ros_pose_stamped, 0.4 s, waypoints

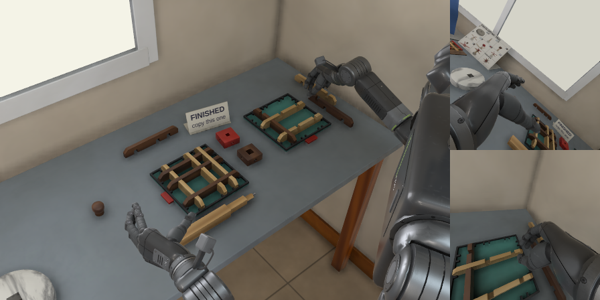R 358 -641 113, 43 7 -90, 36 -93 10, 18, tips 15 30 124, 24 63 125, 6 63 125, -10 40 66, -21 39 60. L 490 120 278, 35 -91 -22, -93 -33 -13, 96, tips 15 12 123, 21 -106 124, 4 -106 125, -13 -107 122, -28 -104 102. Base. Camera 151 652 1057, 26 -67 -69, -93 -38 2
right_pose: {position: {x: 0.3582, y: -0.6414, z: 0.1135}, orientation: {x: 0.957, y: 0.188, z: 0.222, w: 0.007}}
right_gripper: {position: 0.0184}
right_thumb: {thumb_x: 0.0151, thumb_y: 0.0298, thumb_z: 0.1243}
right_index: {index_x: 0.0238, index_y: 0.0633, index_z: 0.1250}
right_middle: {middle_x: 0.0063, middle_y: 0.0632, middle_z: 0.1251}
right_ring: {ring_x: -0.0100, ring_y: 0.0399, ring_z: 0.0663}
right_little: {little_x: -0.0214, little_y: 0.0393, little_z: 0.0598}
left_pose: {position: {x: 0.4905, y: 0.1198, z: 0.2783}, orientation: {x: 0.614, y: -0.483, z: 0.537, w: 0.317}}
left_gripper: {position: 0.0960}
left_thumb: {thumb_x: 0.0150, thumb_y: 0.0120, thumb_z: 0.1231}
left_index: {index_x: 0.0211, index_y: -0.1056, index_z: 0.1242}
left_middle: {middle_x: 0.0040, middle_y: -0.1062, middle_z: 0.1253}
left_ring: {ring_x: -0.0126, ring_y: -0.1069, ring_z: 0.1215}
left_little: {little_x: -0.0282, little_y: -0.1044, little_z: 0.1022}
base: {forward: 0.0000, left: 0.0000, turn_left: 0.000}

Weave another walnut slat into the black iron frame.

right_pose: {position: {x: 0.3123, y: -0.6703, z: 0.1086}, orientation: {x: 0.965, y: -0.066, z: 0.246, w: 0.055}}
right_thumb: {thumb_x: 0.0151, thumb_y: 0.0296, thumb_z: 0.1241}
right_index: {index_x: 0.0237, index_y: 0.0639, index_z: 0.1249}
right_middle: {middle_x: 0.0063, middle_y: 0.0631, middle_z: 0.1251}
right_ring: {ring_x: -0.0101, ring_y: 0.0404, ring_z: 0.0661}
right_little: {little_x: -0.0211, little_y: 0.0389, little_z: 0.0596}
left_pose: {position: {x: 0.4907, y: 0.1197, z: 0.2782}, orientation: {x: 0.614, y: -0.483, z: 0.537, w: 0.318}}
base: {forward: 0.0002, left: 0.0001, turn_left: 0.000}
